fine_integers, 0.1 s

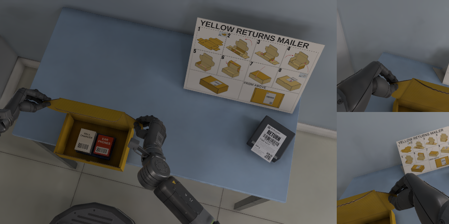R 502 -160 965, 34 69 -64, 90 -44 0, 0, tips 14 40 123, 18 51 124, 4 53 125, -12 56 121, -27 50 110. L 498 149 967, 35 -66 -66, -89 -46 -1, 0, tips 16 -39 124, 22 -50 126, 5 -53 125, -14 -50 122, -28 -49 109. Base. Camera 189 -330 2082, 31 7 -95, 24 -97 1
50224,-16038,96508,-21171,-13198,-9950,0,1433,3975,12301,1828,5121,12425,445,5327,12492,-1236,5586,12121,-2729,5011,10963,49819,14893,96682,21628,-13269,9860,0,1614,-3901,12382,2212,-5008,12557,492,-5278,12513,-1362,-4976,12243,-2756,-4882,10912,0,0,0

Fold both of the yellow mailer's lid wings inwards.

49290,-15768,96245,-22665,-11468,-10518,0,1903,6718,10956,1978,3535,11650,483,4427,12019,-1165,5168,11959,-2734,5004,10963,48913,14562,96433,22981,-11469,10451,39,1925,-6936,10813,1862,-3135,11649,487,-4595,12169,-1175,-4293,11940,-2794,-4891,10887,-6,0,0
